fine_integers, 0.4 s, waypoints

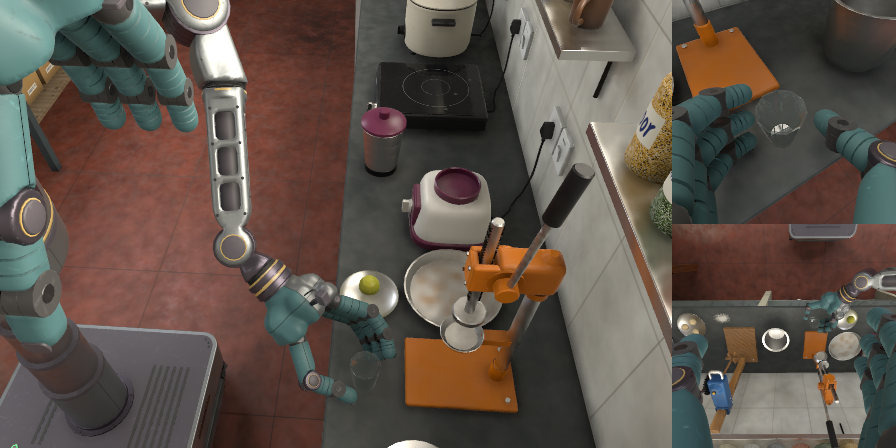R 575 -311 721, 0 0 -100, 0 100 0, 202, tips 0 -119 232, 37 116 235, 0 116 235, -37 116 235. L 797 -129 55, 72 -42 -55, -51 -86 -1, 79, tips 0 55 232, 37 -52 235, 0 -52 235, -37 -52 235. Camera 794 -601 1024, -6 66 -75, 100 7 -1
57502,-31051,72100,6,-31398,-16,20170,0,-11901,23208,3685,11634,23473,0,11634,23473,-3685,11634,23473,79705,-12867,5548,24773,-6847,13448,7913,0,5516,23224,3685,-5226,23454,0,-5227,23454,-3685,-5228,23454

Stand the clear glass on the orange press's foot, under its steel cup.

57493,-31043,72110,7,-31407,-5,20170,0,-11900,23209,3685,11633,23474,0,11633,23474,-3685,11633,23474,79714,-12867,5536,24776,-6844,13450,6476,0,4680,23230,3685,-4488,23458,0,-4489,23458,-3685,-4490,23458
